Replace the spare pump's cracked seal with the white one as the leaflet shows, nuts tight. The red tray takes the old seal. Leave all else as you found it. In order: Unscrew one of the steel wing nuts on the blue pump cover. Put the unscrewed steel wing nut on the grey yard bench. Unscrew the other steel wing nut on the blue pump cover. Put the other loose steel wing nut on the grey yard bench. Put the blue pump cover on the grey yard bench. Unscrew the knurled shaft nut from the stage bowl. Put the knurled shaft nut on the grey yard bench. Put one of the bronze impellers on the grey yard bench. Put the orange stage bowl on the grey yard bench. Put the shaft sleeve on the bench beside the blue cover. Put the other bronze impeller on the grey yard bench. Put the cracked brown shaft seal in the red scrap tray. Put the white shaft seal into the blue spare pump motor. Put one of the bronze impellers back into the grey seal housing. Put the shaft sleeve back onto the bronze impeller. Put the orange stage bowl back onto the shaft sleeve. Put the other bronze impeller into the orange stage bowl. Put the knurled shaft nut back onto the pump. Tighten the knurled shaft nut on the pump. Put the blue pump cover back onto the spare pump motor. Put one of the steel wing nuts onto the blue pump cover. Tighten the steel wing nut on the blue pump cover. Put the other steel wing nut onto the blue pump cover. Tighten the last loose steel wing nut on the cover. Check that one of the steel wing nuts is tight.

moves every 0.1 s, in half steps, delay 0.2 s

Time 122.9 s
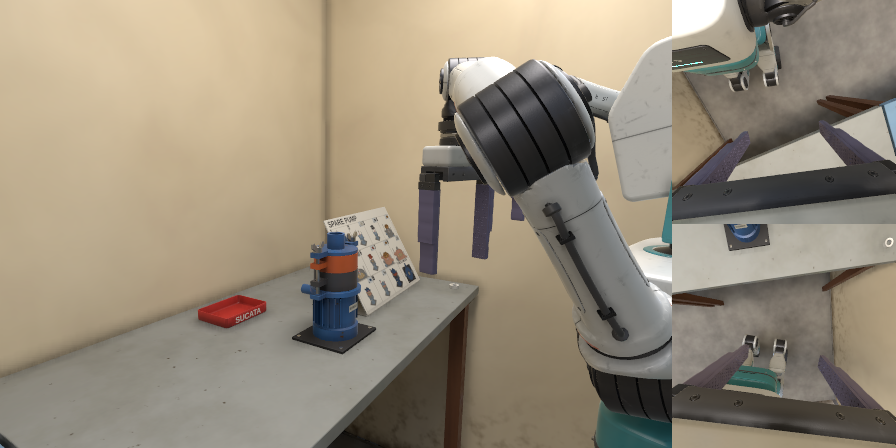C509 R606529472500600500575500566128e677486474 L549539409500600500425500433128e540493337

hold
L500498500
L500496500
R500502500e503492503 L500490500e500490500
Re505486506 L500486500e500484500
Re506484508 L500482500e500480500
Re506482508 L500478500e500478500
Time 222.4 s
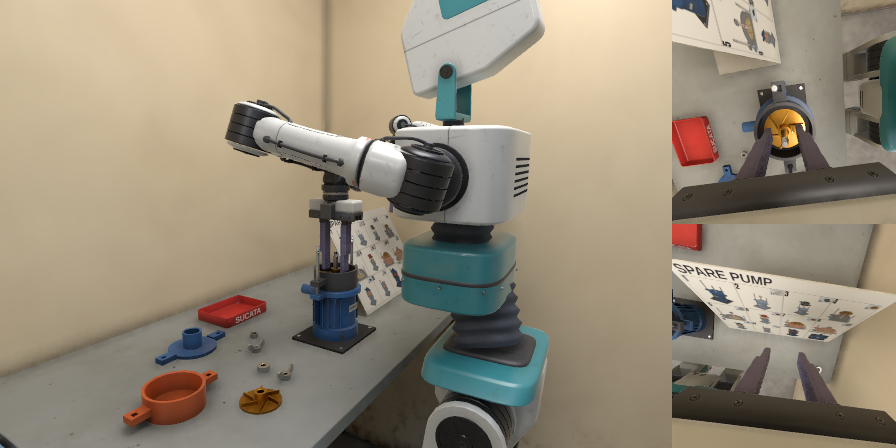C509 R552542591500600500552500585050e625493592 L502569510500600500584500446043e466487446

L499500498500500500463
hold
hold
hold
hold
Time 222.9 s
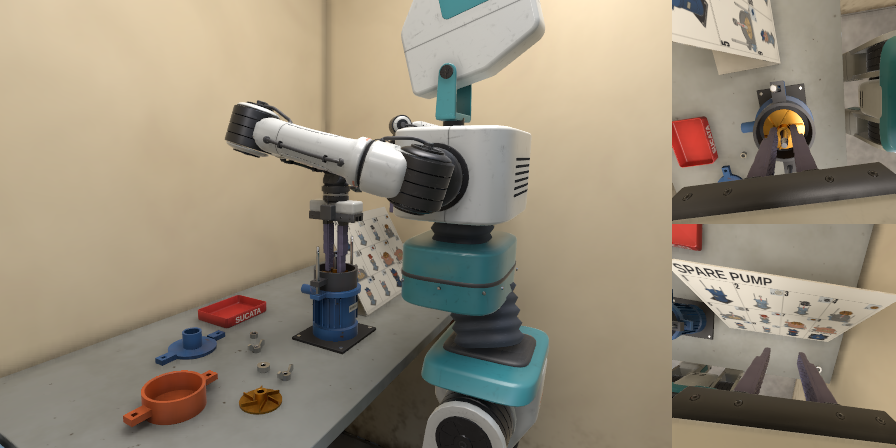C509 R552542591500600500552500585050e625493592 L503569510500600500584500446023e465487446

L498474501
L498448501
L498430501
L497424500
L493422498
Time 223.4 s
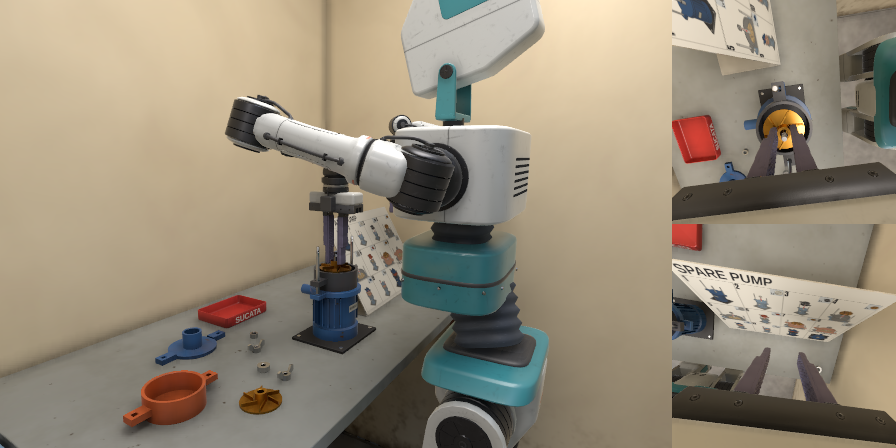C509 R552542591500600500552500585050e625493592 L503558510500600500584500446023e466483445

L486424493e508464481
L467442478e498472460
L444462460
L424480448
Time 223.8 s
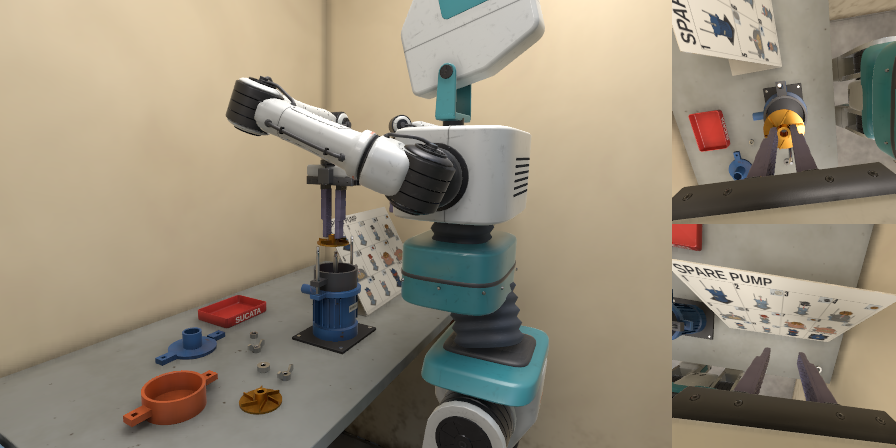C509 R552542591500600500552500585050e625493592 L499545508500600500584500446023e467476439

L414490442
L414506442
L419522445
L430550452
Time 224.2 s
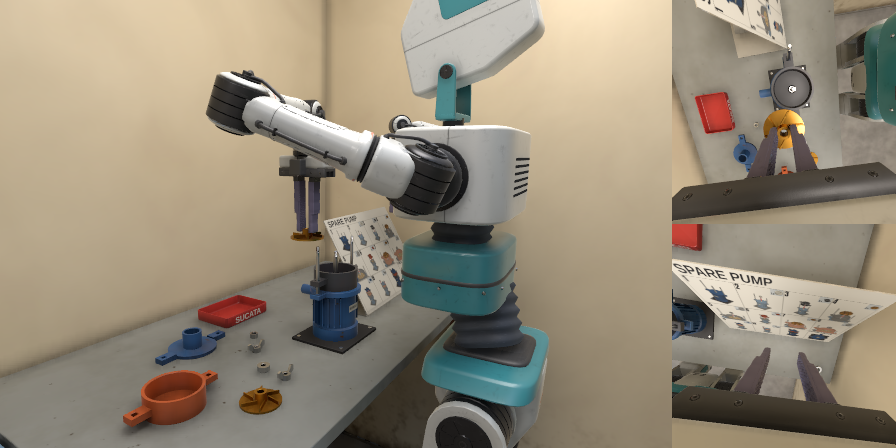C509 R552542591500600500552500585050e625493592 L481543496500600501584500446023e463479422

L439574460
L444586463e491538458
L446586462
L447586463
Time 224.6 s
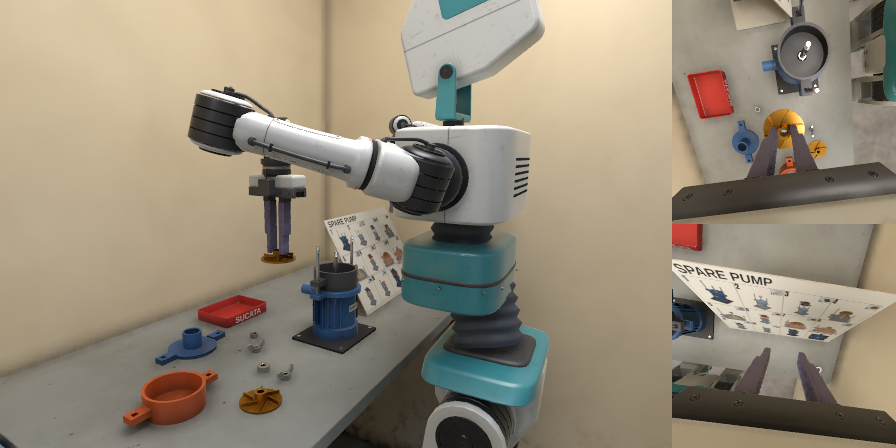C509 R552542591500600500552500585050e625493592 L465560485500600500584500446023e460488411

L447586463
L444586463
L444586463
L446586462
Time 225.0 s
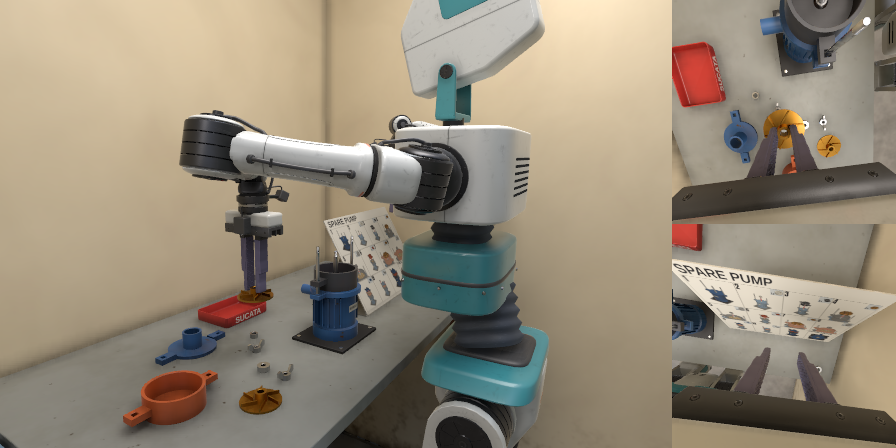C509 R552542591500600500552500585050e625493592 L453580477500600500584500446023e459498404

L448584465
L459584472e499534493
L469582478e500528500
L483564488
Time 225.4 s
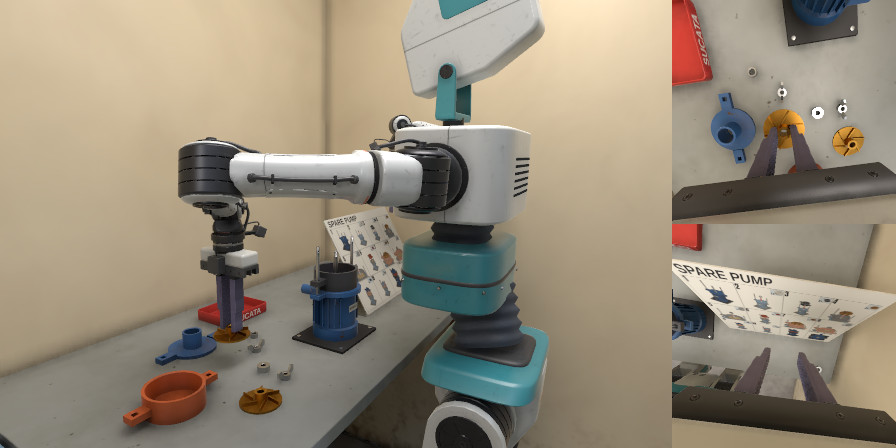C509 R552542591500600500552500585050e625493592 L444597470500600500584500446023e459507400

L495540497
L498520501
L501510502500500500519
L501504502
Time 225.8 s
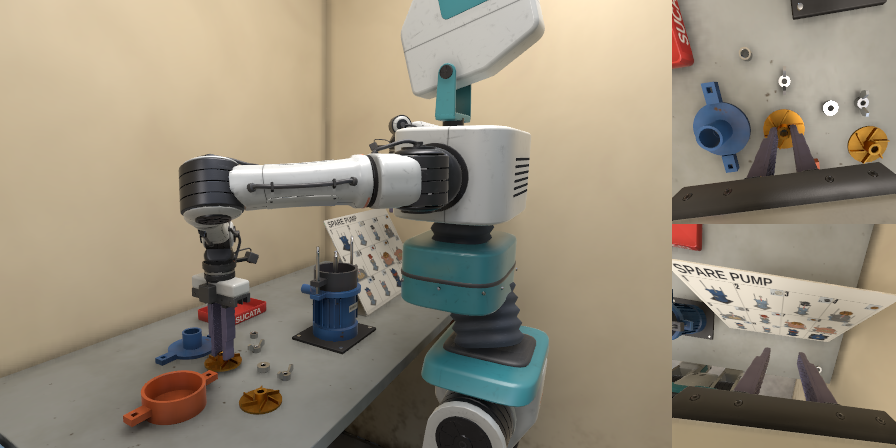C509 R552542591500600500552500585050e625493592 L442607468500600500584500446023e459511401

L501502502
hold
hold
hold
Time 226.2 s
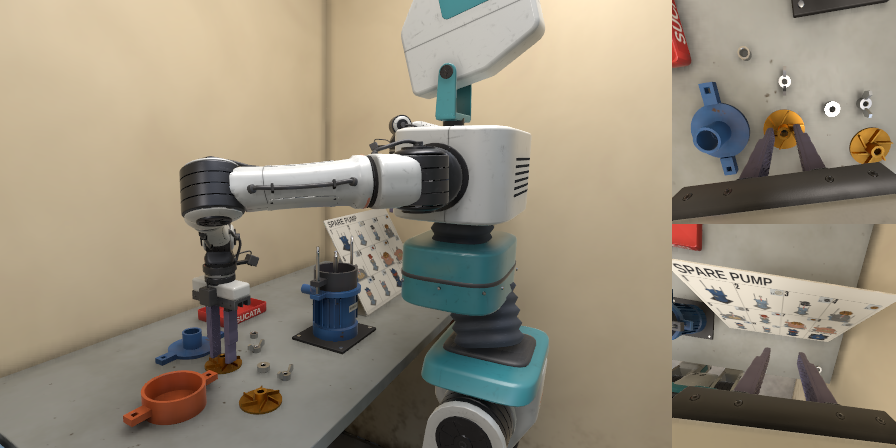C509 R552542591500600500552500585050e625493592 L442608469500600500584500446042e459511402

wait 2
L499474498
L502442499500500500540
L507416505500500500540
L517402512500500500540
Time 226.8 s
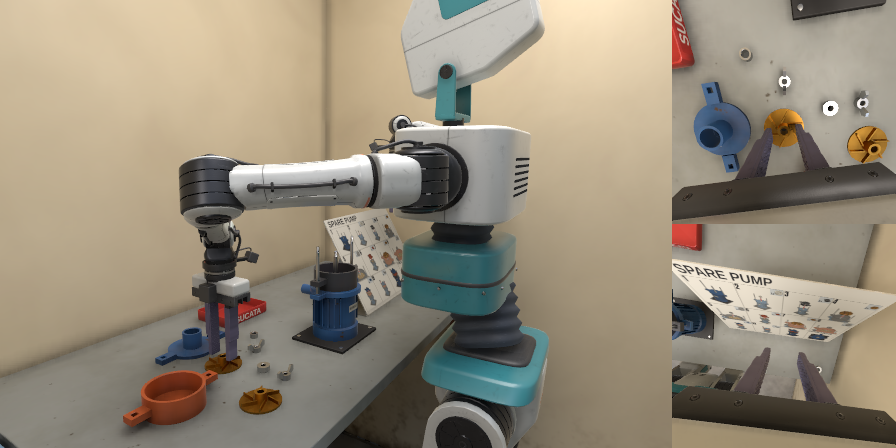C509 R552542591500600500552500585050e625493592 L442600469500600500584500446043e459509400

L536404525500500500540
L552412535499500498540e498458520
L561418540499500498540e497458528
L564418543499500498537e498460533
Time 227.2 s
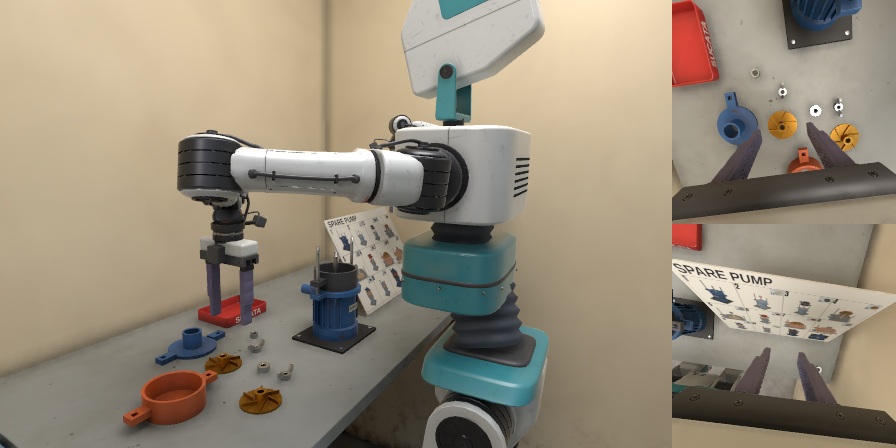C509 R552542591500600500552500585050e625492592 L449582474500600500584501446091e460500400

L564420543e500458538
L564420543
L564418543500500500500
L564420543
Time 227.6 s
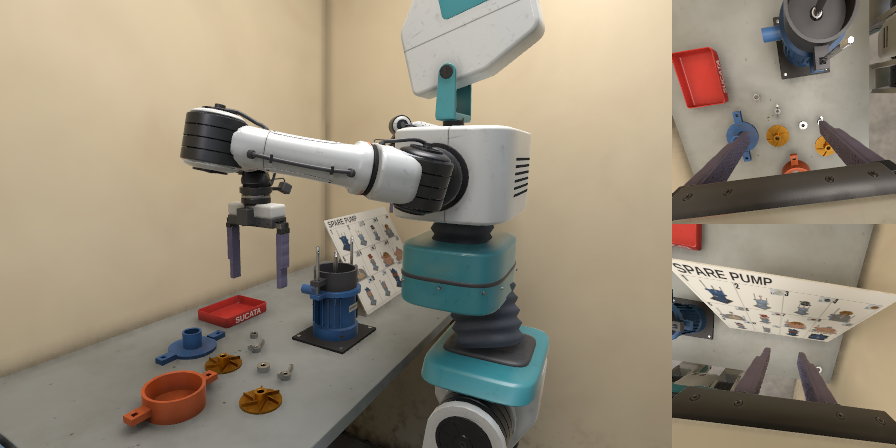C509 R552542591500600500552500585050e625493592 L465561484500600500584500446128e460491408

L567424544
L569432547
L578456555
L586482558e518472576
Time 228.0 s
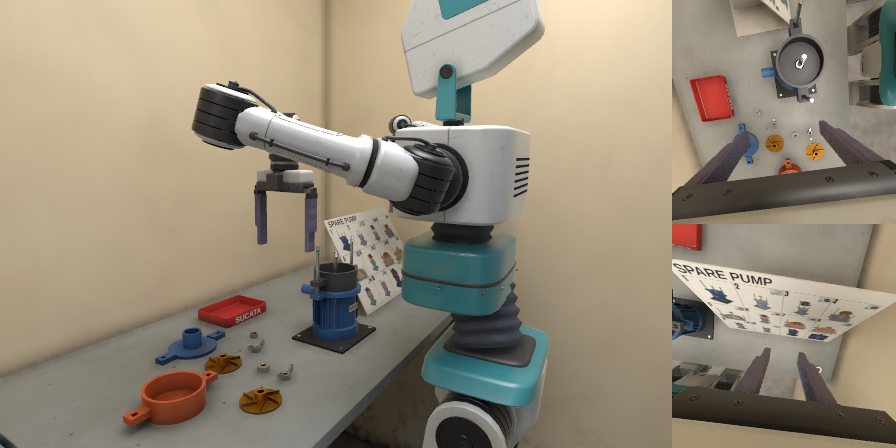C509 R552542591500600500552500585050e625493592 L480545494499600500584501446128e462481420

L585516557e518486579
L577546553e515504575
L564570543
L547580532
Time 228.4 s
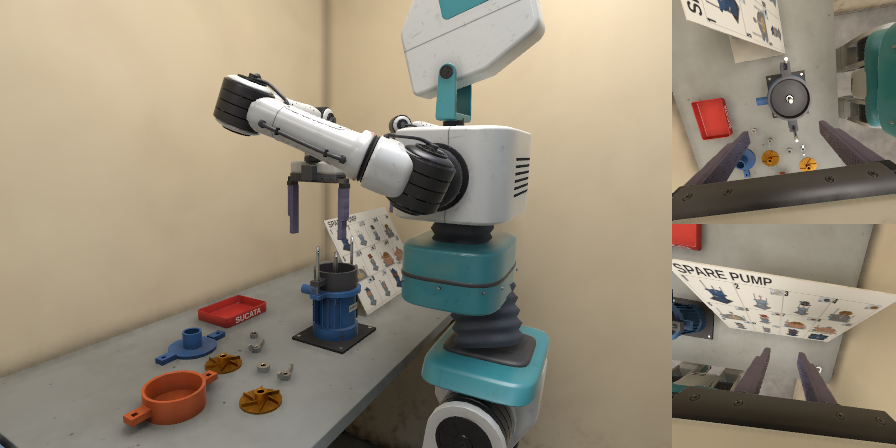C509 R552542591500600500552500585050e625493592 L497551507499600499584500446128e465478437

L525588518
L508590506
L500570500
L499544498
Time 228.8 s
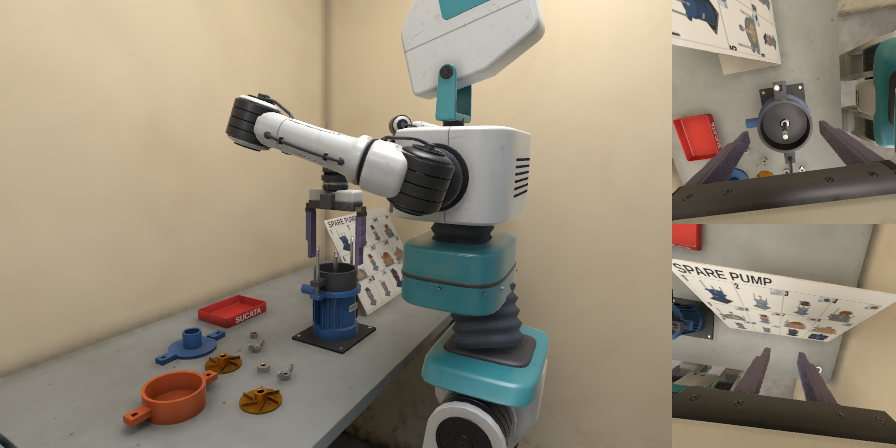C509 R552542591500600500552500585050e625493592 L502570510500600499584500446128e466487446

L500524500
L500512500500500500460
L500506500500500500460
L500502500500500500460
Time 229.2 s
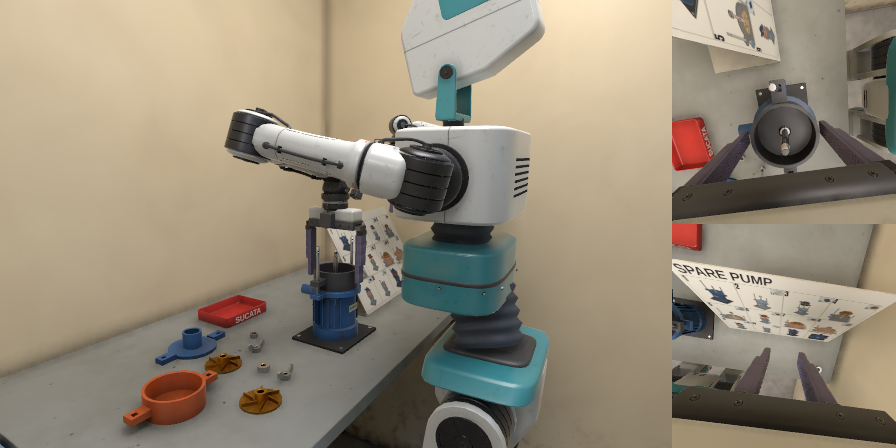C509 R552542591500600500552500585050e625493592 L502575510500600500584500446128e465490447

hold
L497500503501500502460
L497500503500500500490
L498500501500500500490
L498500501501500502490
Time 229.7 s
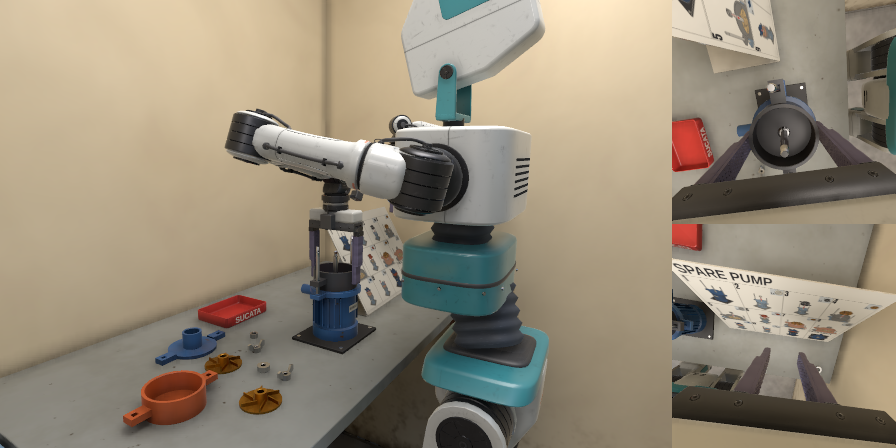C509 R552542591500600500552500585050e625493592 L502575510500600499584500446109e465490447

hold
hold
L498474501
L498448501
L498426501e506460488
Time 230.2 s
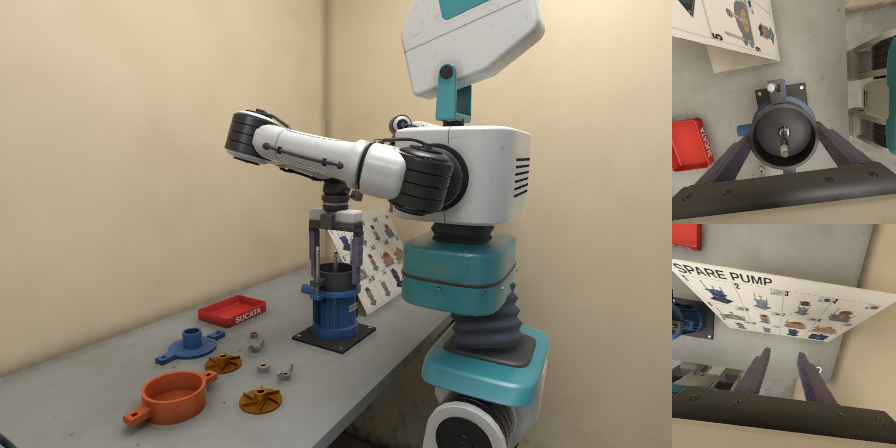C509 R552542591500600500552500585050e625493592 L502573510500600500584500446110e465490447

R499500496 L498416501e509452485
R485500476 L498412501500500500500
R469500453 L498412501
R455500429 L497412500
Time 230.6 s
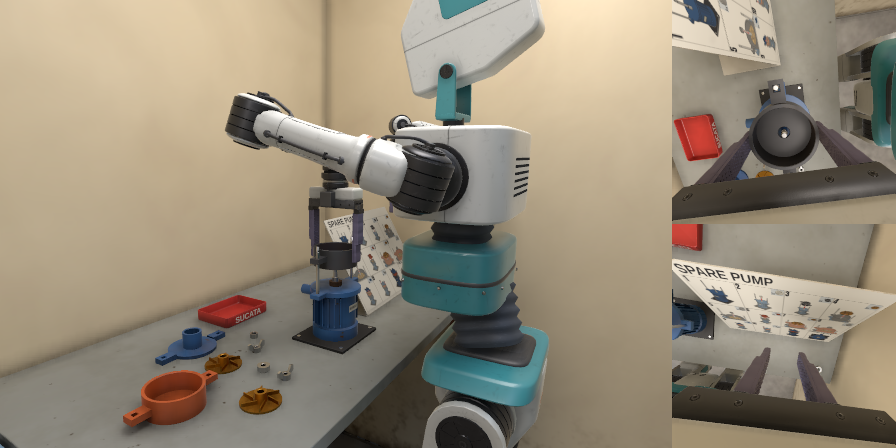C509 R550542587500600500552500585050e624492592 L502555510500600500584499446110e467481444

R446500412 L492416494
R442498403e429436496 L481434474
R440498402e421432489 L468458451
R440500402e416438483 L453484430
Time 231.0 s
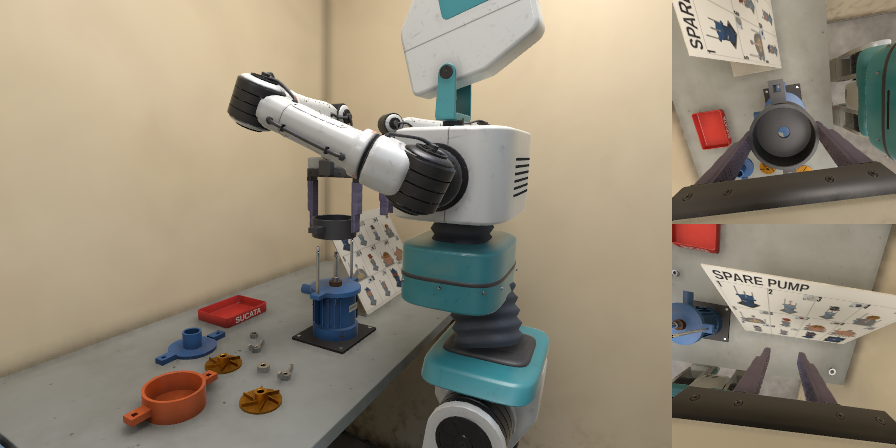C509 R539542571500600501552499585050e611480593 L500540508500600500584500446110e468474440

R440500402e410446478 L443498417
R440500402e406452471 L441504412
R439498403e406456463 L439504410
R439498403e406462455 L439504410
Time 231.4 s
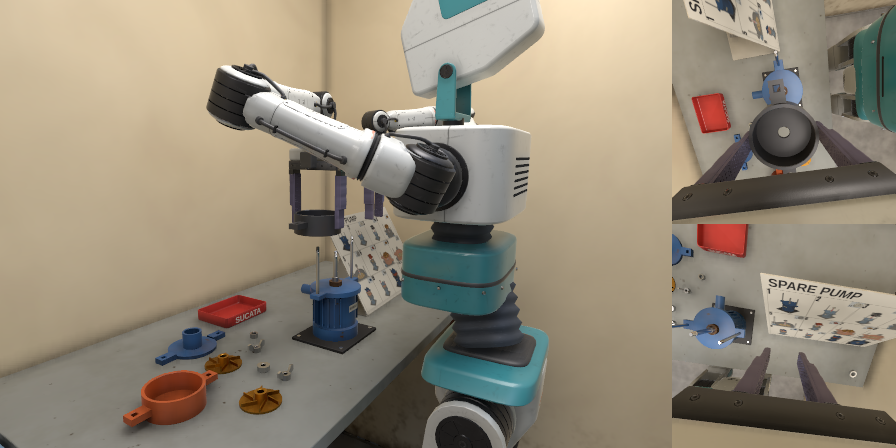C509 R525542547501600501552499585050e591467587 L487539488500600500584500446110e463477420

R439500403e407468449 L439504413
R439500403e408474444 L439504413
R440504404e412482440 L439504410
R445528413e418496443 L441504412
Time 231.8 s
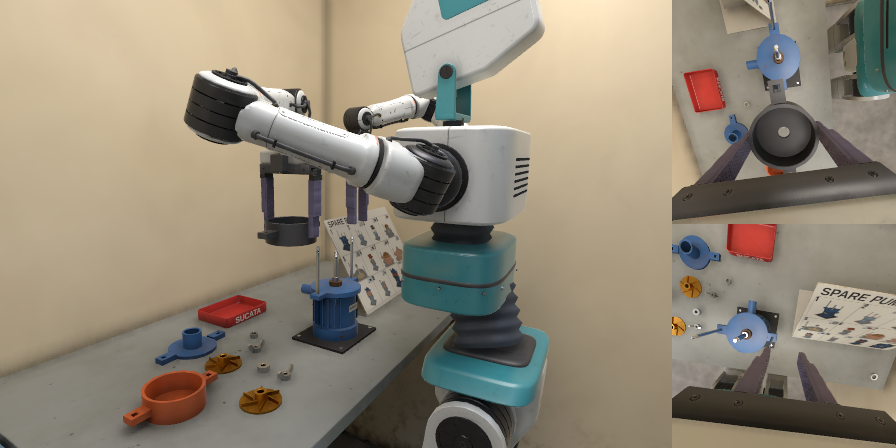C509 R512542526501600501552499585050e570459576 L474540468500600500584500446110e464483397

R455556426e421512451 L443504417
R465582448e432524465 L454502434
R478600469e441534476 L468500454
R486604483e450540484 L483498475
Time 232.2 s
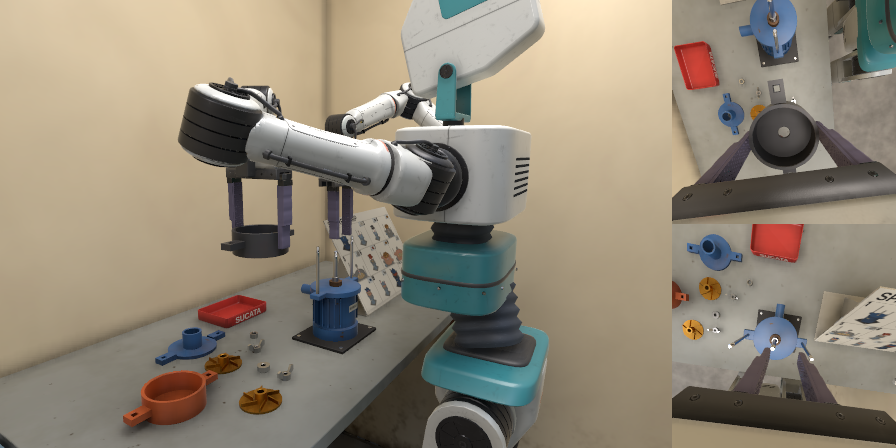C509 R503556512501600501552499585050e552461564 L463542452500600500584500446110e469490380

R492596491e460540489
R496572495e474530493
R499546498e483518495
R500524500
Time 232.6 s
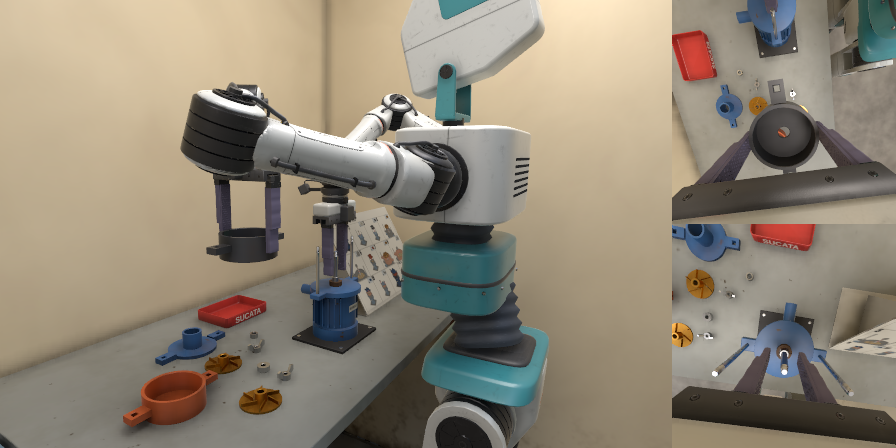C509 R502574510500600500552500585050e543469561 L461542450500600500584500446110e471491377

R500512500498500501460
R501506502500500500460
R500502503500500500460
R500500500500500500460
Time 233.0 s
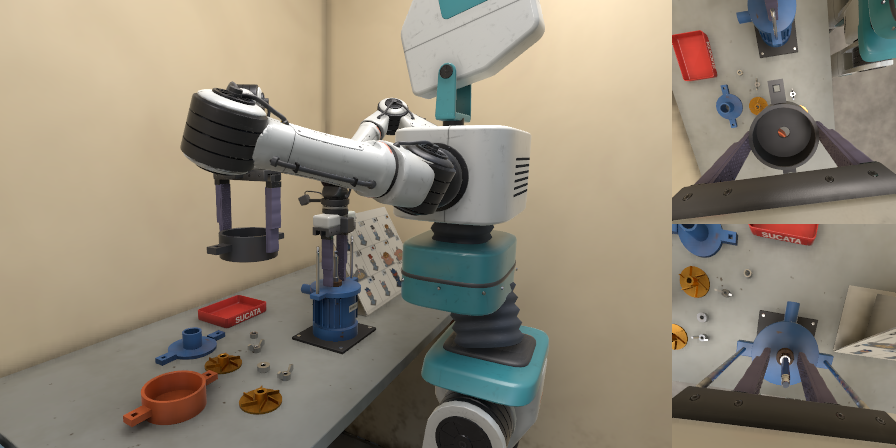C509 R502577510500600500552500585044e541471561 L461542450500600500584500446110e471491377

R500500500500500500490
R500500500500500500490
R500500500500500500490
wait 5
R500476500
R500450500
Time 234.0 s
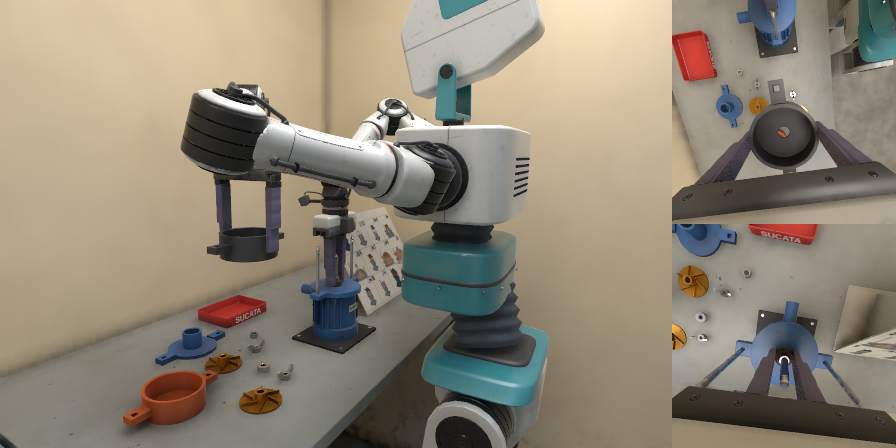C509 R502578510500600500552500585031e541471561 L461542450500600500584500446110e471491377

R500430500
R500422500e529464504
R500418500e531464500
R500418500e528470500
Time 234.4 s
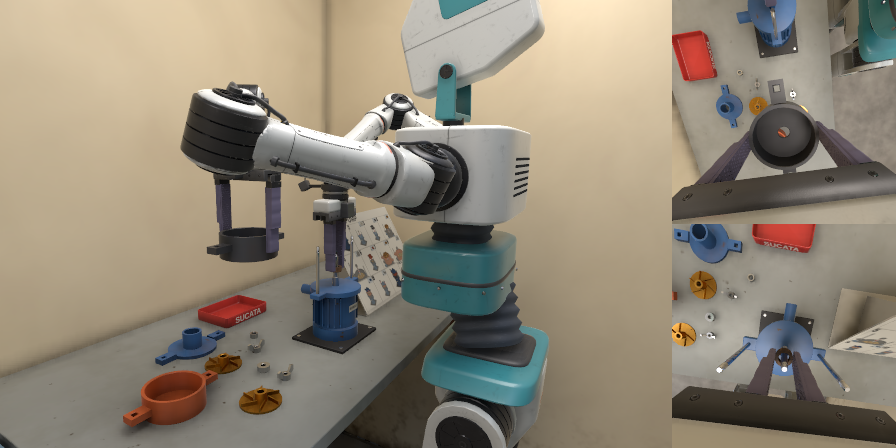C509 R502564510500600500552500585031e547465562 L461542450500600500584500446110e471491377

R500428500
R498442501
R484474508501500502500
R467504517504498505500
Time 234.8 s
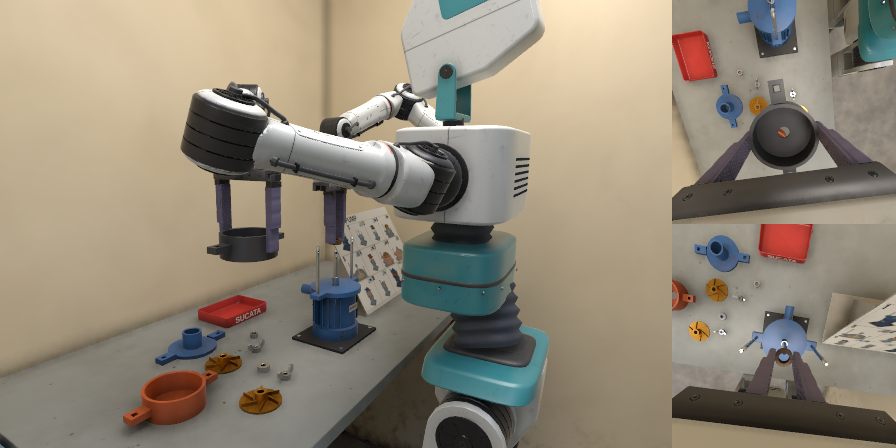C509 R502548510500600500552500585031e552460562 L461542450500600500584500446110e471491377

R447534527505496509500
R429552537506494511500e471526496
R423562542507494512500e465532492
R420562542506494513500e467536494
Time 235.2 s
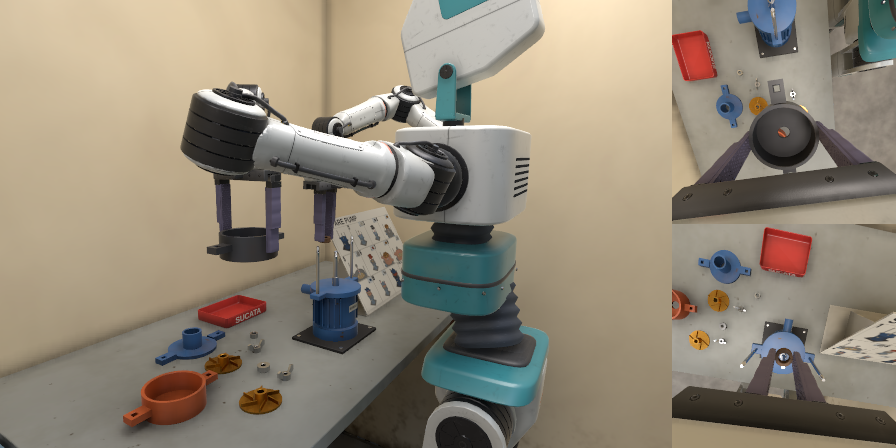C509 R489555517494600504549500587031e548464562 L461542450500600500584500446110e471491377

R419562540507494515500
R420562542507494515500
R420562542507494515500
R419562543506494513500
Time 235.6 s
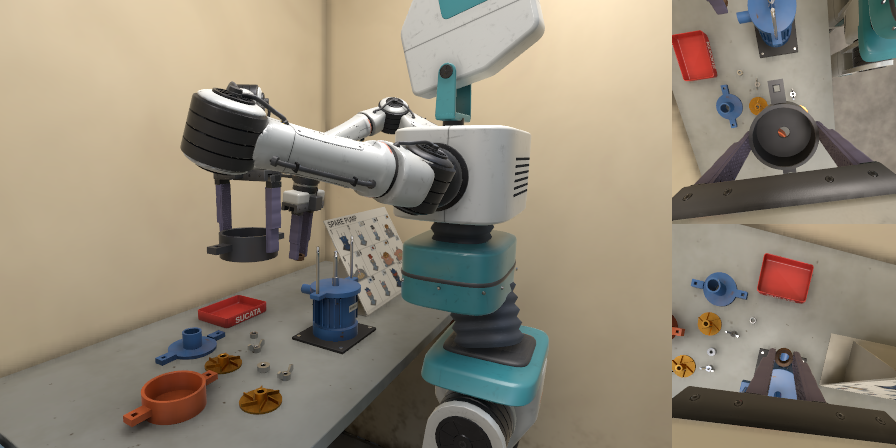C509 R474567524486599507546500589031e540473560 L461542450500600500584500446110e471491377

R419562540506494513500
R419562540507494515500
R418562541507494515500e471556480
R418560541505494516500
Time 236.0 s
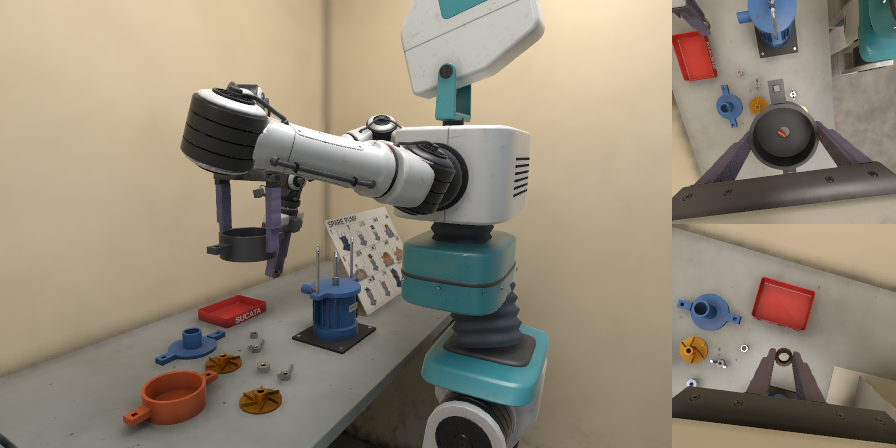C509 R456581534477597511542500591031e533486558 L461542450500600500584500446110e471491377

R419560540505494516500
R425556538506494513500
R442544530504496512500
R457530520503498510500
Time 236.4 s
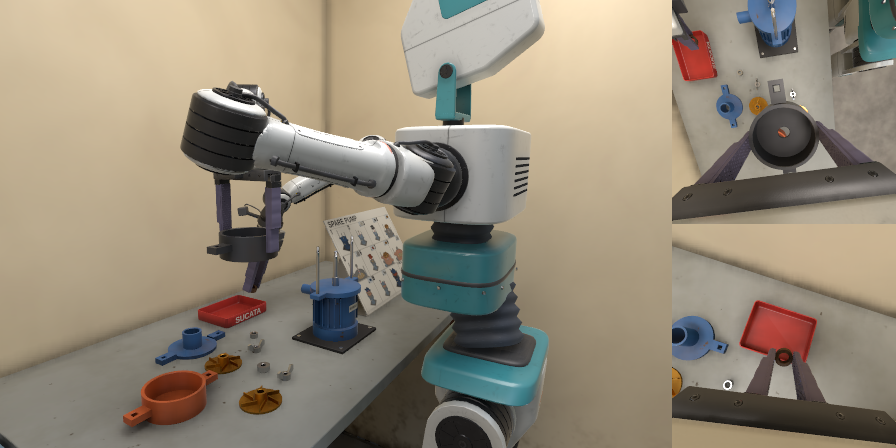C509 R437595543467593513537500593031e527501553 L461542450500600500584500446110e471491377

R478514511
R493504504
hold
hold
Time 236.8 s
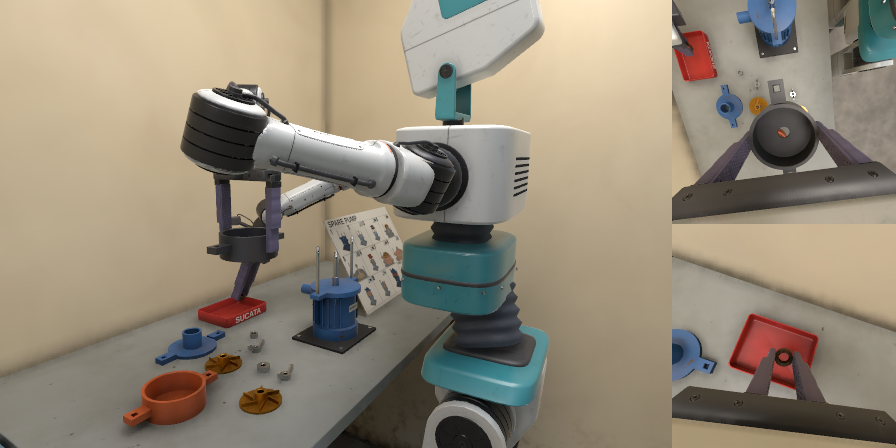C509 R433598545463592514537500593031e526507550 L461542450500600500584500446110e471491377

R500518500
R500536500
R500542497e496540493
R500536500e500540497
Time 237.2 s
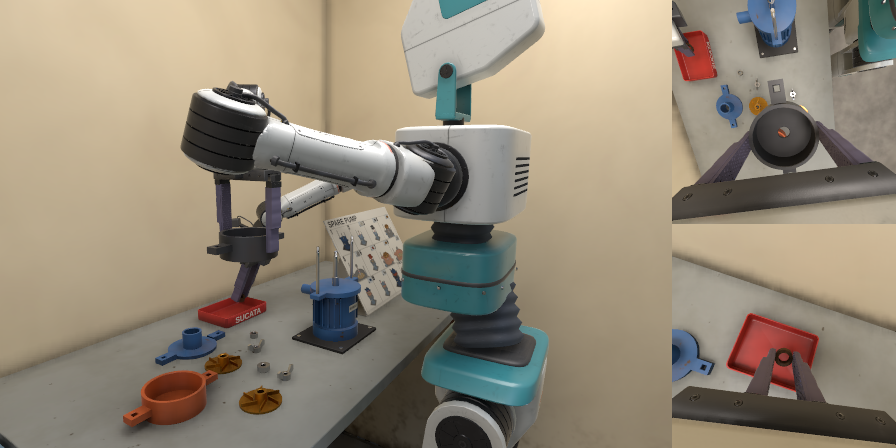C509 R433602545464592514537500593031e525510549 L461542450500600500584500446110e471491377

R500524500e500526497
R500512500500500500519e500514497
R500506500
hold
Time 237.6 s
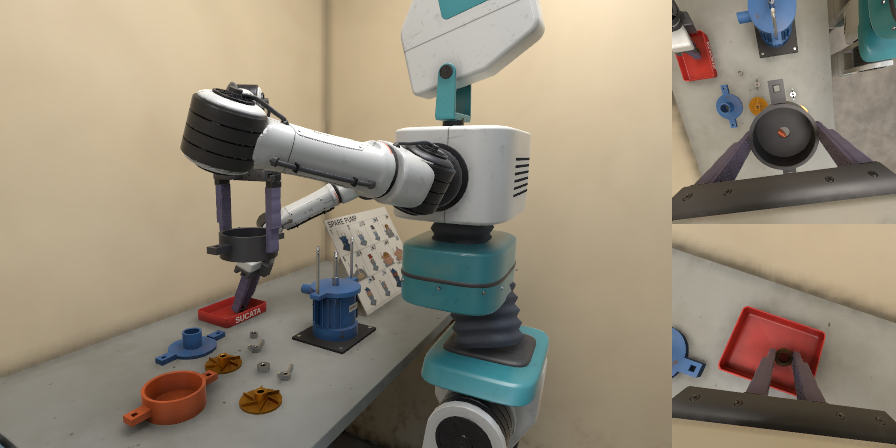C509 R433608545464592514537500593031e526516549 L461542450500600500584500446110e471491377

hold
hold
hold
R500500500
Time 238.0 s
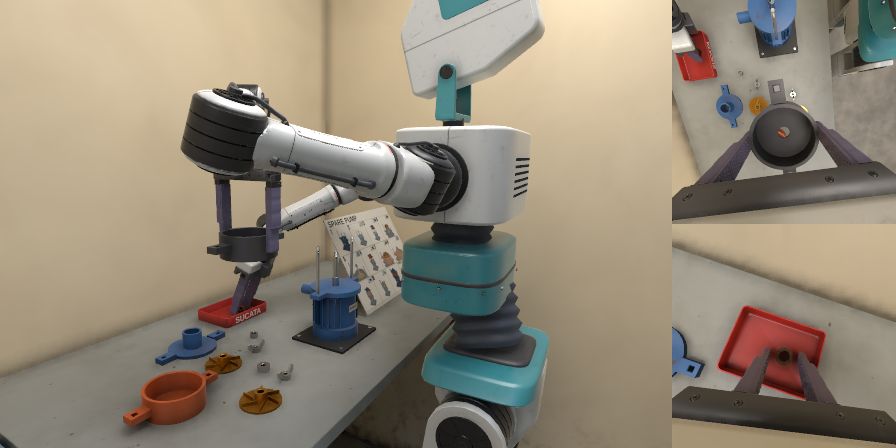C509 R433608545464592514537500593050e526517548 L461542450500600500584500446110e471491377

hold
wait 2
R500474500
R503444500500500500504
R512418506500502500500
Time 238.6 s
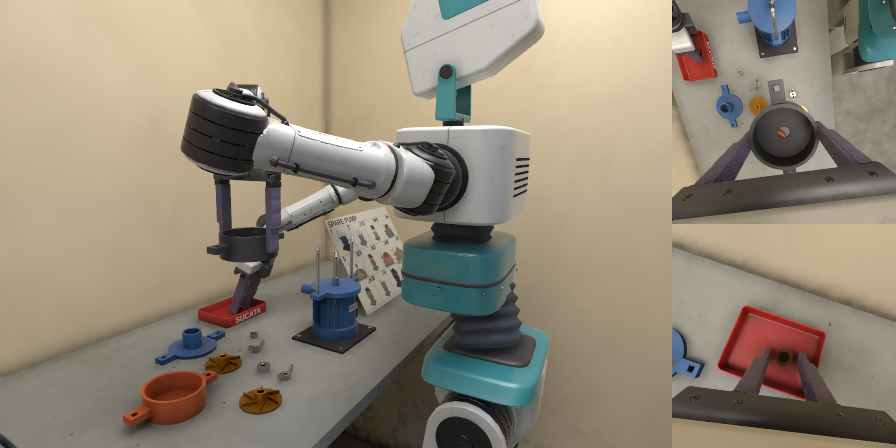C509 R433606545464592514537500593050e526515549 L461542450500600500584500446110e471491377

R527406511499506498500
R546406519499512496500
R564414525499516496500
R572420529498518494500
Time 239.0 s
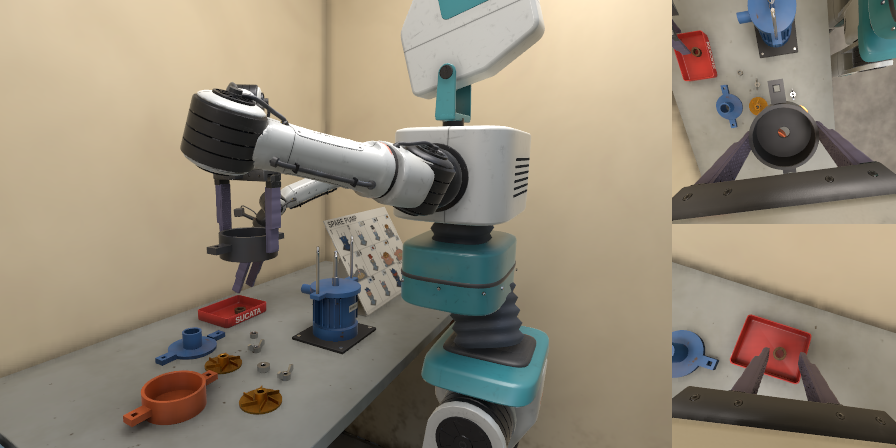C509 R439587547465592516541500591054e530499558 L461542450500600500584500446110e471491377

R575422532496518495500e549426545
R574422530496518495500e552430538
R575422529496518493500
R575422529496518493500
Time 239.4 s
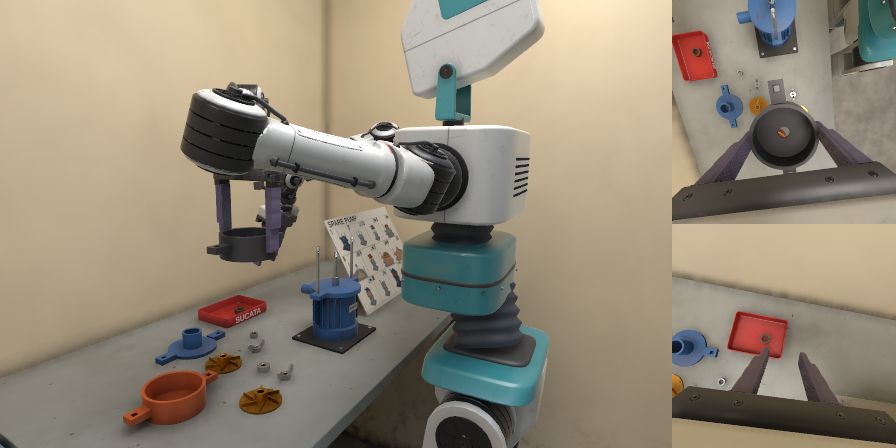C509 R454570554469593518553501585054e541483568 L461542450500600500584500446110e471491377

R575420529498518494500
R575420529496518495500
R575422529495520494500
R579428531496520493500e566460518
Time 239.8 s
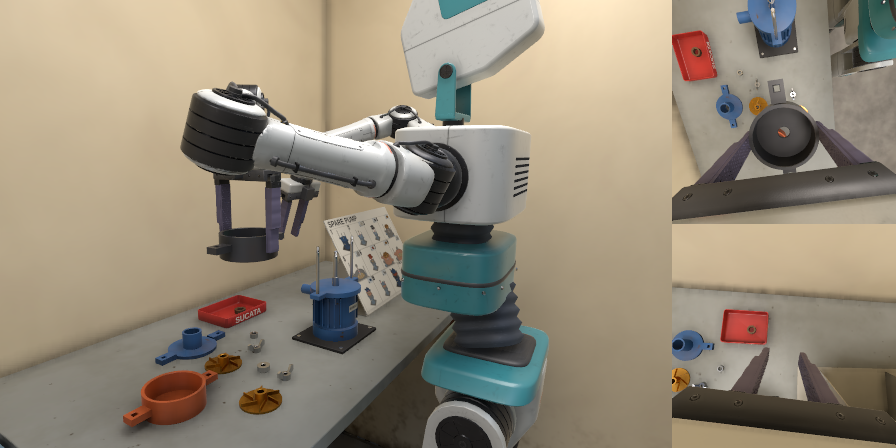C509 R472550560475595520565501576054e555472575 L461542450500600500584500446110e471491377

R585438531496522493500e571464517
R593452535495524494500e579476524
R601468539495524494500e582488528
R605484541495526494500e585498529
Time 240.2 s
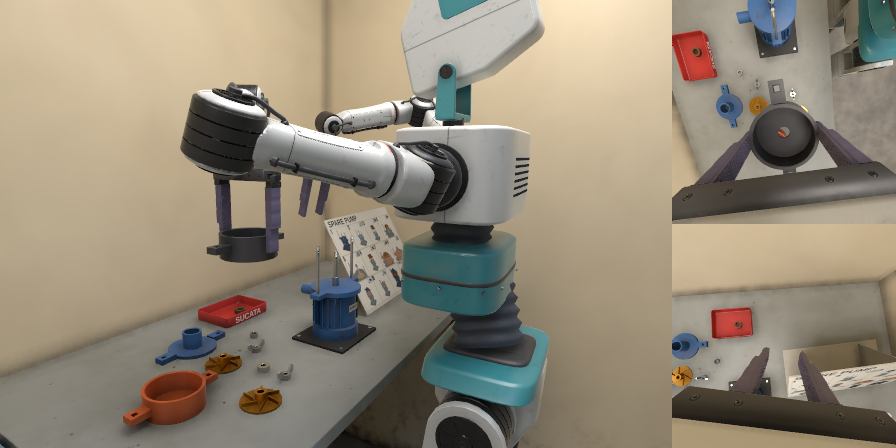C509 R489539566481596520575501566054e571464580 L461542450500600500584500446110e471491377

R605496541492528494500e588510529
R607506539492526494500e588520529
R607514539495526494500e590530528
R604526539495526494500e585554531
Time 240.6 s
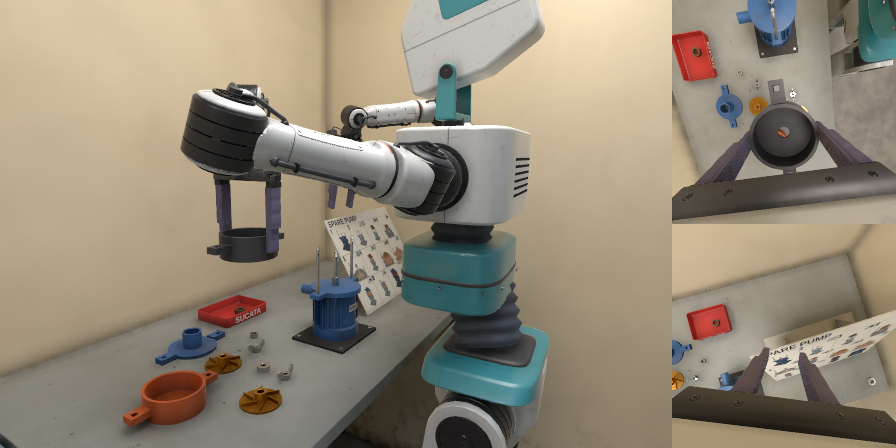C509 R511537575488598518586501551054e591466587 L461542450500600500584500446110e471491377

R598540538493526495500
R592554536493524495500e579574524
R588562532495522497500e578582516
R587566530495522497500e576586508
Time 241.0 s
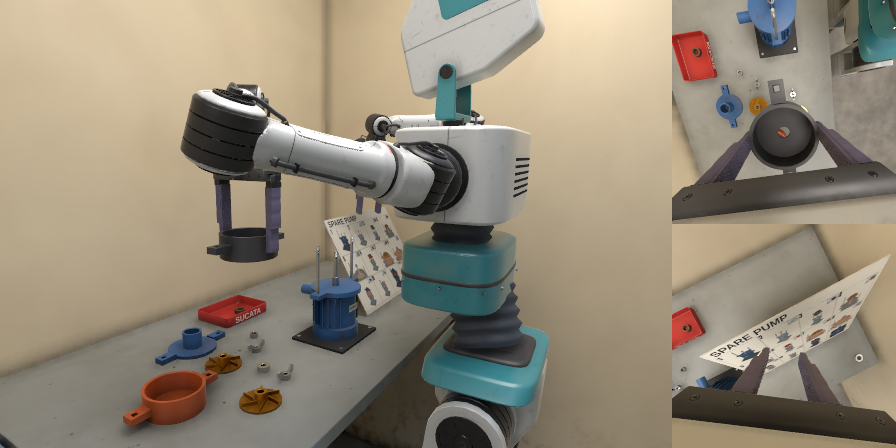C509 R532545583493599516594501534054e609480593 L461542450500600500584500446110e471491377

R584566530495520497500e576588498
R582568531495520497500
R582568531496520498500
R584566530496520498500
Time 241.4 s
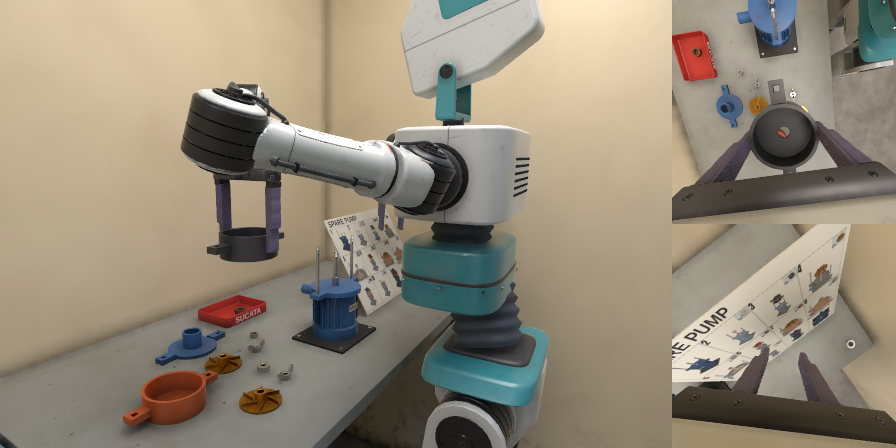C509 R553562591497599512599501517054e627500592 L461542450500600500584500446110e471491377

R582566528495520497500
R581566530495522497500e569554452
R581566530496522498500e567536446
R584566530497520500500
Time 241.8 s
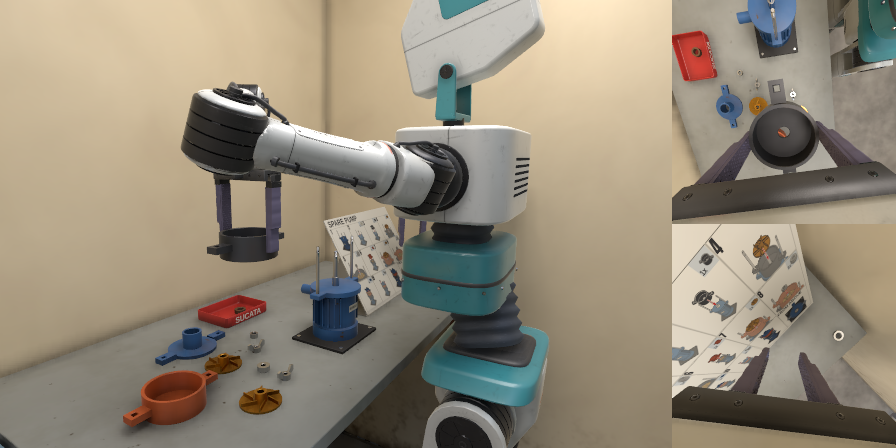C509 R571577597500600507600500501054e643515583 L461542450500600500584500446110e471491377

R582566531496520501500
R581566530494520499500
R581566530494520499500e535524451
R578566529496520501500e530520455
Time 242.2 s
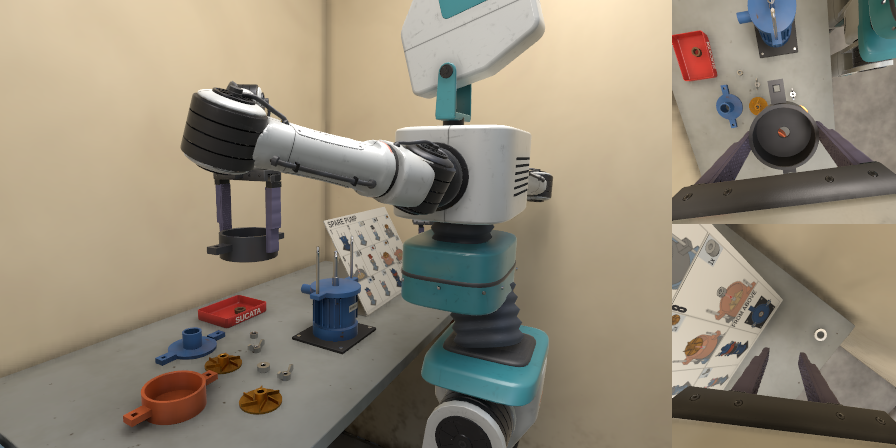C509 R587590603500600504599500487054e656521570 L461542450500600500584500446110e471491377

R574562527497520500500e524514463
R559548522497516500500e515508475
R538532515498510501500e507508484
R521516506
